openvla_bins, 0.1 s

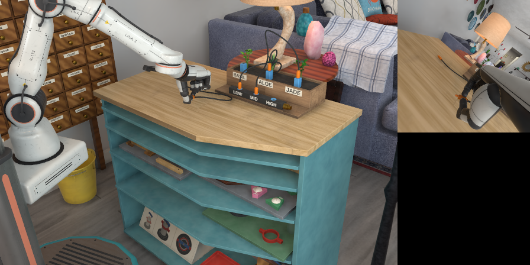R -21 -133 1659, 14 74 66, 45 -64 62, 0, tips 24 51 154, 27 77 157, 9 64 88, -15 61 79, -32 60 72. Camera 738, -5 -87 -48

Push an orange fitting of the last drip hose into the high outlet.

137 134 114 127 128 118 0 128 128 128 128 128 128 128 128 128 128 128 128 128 128 128
